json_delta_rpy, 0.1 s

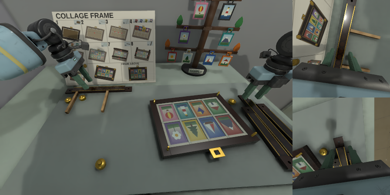R 543 -470 49, 1 -1 -100, -10 -100 1, 44. L 692 200 59, -2 -30 -96, -100 6 0, 43. Base. Camera 251 -9 375, 71 -8 -70, -11 -99 0

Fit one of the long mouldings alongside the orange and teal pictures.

{"right": {"position": {"x": -0.3, "y": 0.3, "z": -4.8}}}
